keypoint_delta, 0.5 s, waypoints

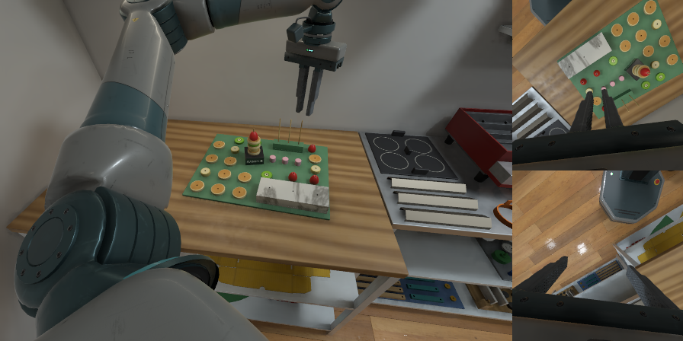R 463 341 19, 0 100 0, -68 0 73, 128. L 133 304 556, 0 100 -1, -81 0 58, 19. Base. Head 47 44. Camera 579, 0 70 72, 100 0 0

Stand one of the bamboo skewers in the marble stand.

R500500500 L452584657494500487507500516 B500500500 E500500
